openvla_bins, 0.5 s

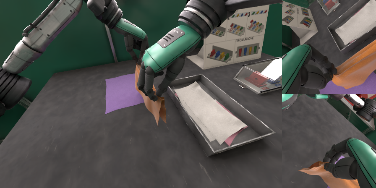R 47 -2 237, 6 70 71, -97 21 -12, 0, tips 15 50 123, 24 62 125, 6 62 123, -10 43 56, -22 42 51. L -11 -131 369, 6 70 72, -97 21 -11, 0, tips 12 -45 122, 24 -48 125, 6 -58 123, -10 -43 56, -22 -42 51. Base. Head 12 28. Camera 338, -7 -69 -72

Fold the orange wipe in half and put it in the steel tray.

143 134 123 128 128 128 0 128 128 128 128 128 128 128 128 128 128 128 128 128 128 128 143 133 123 128 128 128 0 128 128 128 128 128 128 128 128 128 128 128 128 128 128 128 128 128 128 128 128
